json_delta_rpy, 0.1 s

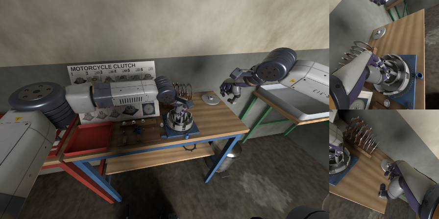R 510 -371 994, 0 0 -100, 100 0 0, 15, tips 17 26 106, 18 68 108, 6 43 74, -9 40 66, -21 39 59. L 535 -165 902, 0 0 -100, -62 79 0, 4, tips 18 -33 124, 16 -60 125, 6 -45 66, -10 -40 58, -22 -41 53. Base. Camera 133 -14 1307, 75 -13 -65, -18 -98 0

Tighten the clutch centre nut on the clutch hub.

{"left": {"rotation": {"roll": 0.1, "pitch": 0.2, "yaw": -1.2}, "grip": 0.00, "thumb": {"thumb_x": -1.3, "thumb_y": 0.3, "thumb_z": 0.1}, "middle": {"middle_x": 0.1, "middle_y": -0.1, "middle_z": -2.0}, "ring": {"ring_x": 0.1, "ring_y": -0.8, "ring_z": -1.4}, "little": {"little_x": -0.3, "little_y": -0.8, "little_z": -1.5}}}
